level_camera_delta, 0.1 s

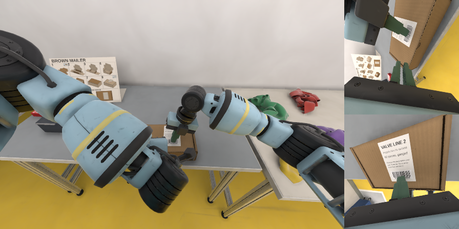R 7 416 308, -31 95 -5, 95 31 0, 0. L -60 374 239, -21 63 75, 0 76 -65, 8. Base. Head 0 42. Camera 515, 0 67 74, 100 0 0

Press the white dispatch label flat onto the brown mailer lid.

R500499500500500500501 L500500500500500500501 B500500500
